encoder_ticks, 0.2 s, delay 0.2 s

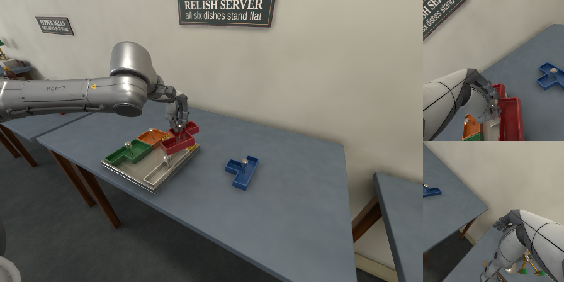R joints -1 94 50 116 -82 100 -151, 377 -417 298, 0 0 -100, 100 0 0, 104, tips 9 -10 133, 25 112 135, 7 113 135, -11 113 131. L joints 76 82 -60 135 69 -72 67, 580 246 177, 3 -2 -100, -99 16 -3, 14, tips 16 -34 134, 25 -64 135, 7 -64 135, -11 -59 131. Torso joints 608. Base. Head 15 36. Camera 138 22 472, 78 21 -59, 26 -97 0
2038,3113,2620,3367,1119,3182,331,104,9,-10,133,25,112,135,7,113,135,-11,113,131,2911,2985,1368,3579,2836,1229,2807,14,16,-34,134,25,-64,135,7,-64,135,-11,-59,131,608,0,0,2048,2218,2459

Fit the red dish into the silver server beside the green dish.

2038,3114,2619,3367,1119,3182,331,104,9,-10,133,25,112,135,7,113,135,-11,113,131,2863,3070,1367,3559,2798,1183,2908,0,17,-52,128,23,-52,131,7,-58,133,-11,-59,131,608,0,0,2048,2218,2459
